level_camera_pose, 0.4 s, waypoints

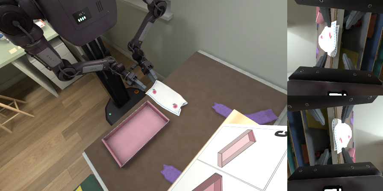R -101 720 507, 74 42 -53, 29 -91 -30, 43. L -26 719 574, 49 41 -77, -29 91 30, 50. Base. Camera 736, -12 84 53, 99 14 0
R475680377574542447529409470043 L493680393549541423471591530050 B500500500

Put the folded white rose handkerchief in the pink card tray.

R480680372574541447529409470045 L498680388549541423471591530045
